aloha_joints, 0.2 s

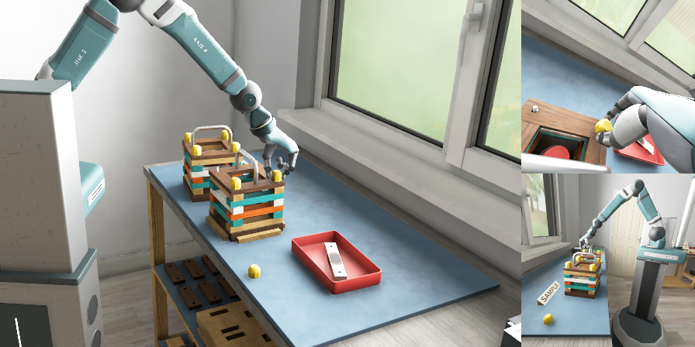R joints 70 27 111 11 13, 270 -507 175, 10 13 -99, 17 -98 -11, 11, tips 12 28 125, 15 63 125, 7 43 72. Torso joints 663. Base. Camera -1035 -507 714, 92 3 -38, 4 -100 3
[1.218, 0.476, 1.937, 0.185, 0.228, 0.11, 0.012, 0.028, 0.125, 0.015, 0.063, 0.125, 0.007, 0.043, 0.072, 0.663, 0.000, 0.000, 0.000]

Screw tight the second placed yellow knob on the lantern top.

[1.233, 0.459, 1.993, 0.105, 0.480, 0.14, 0.015, 0.025, 0.125, 0.016, 0.068, 0.126, 0.007, 0.043, 0.074, 0.663, 0.000, 0.000, 0.000]
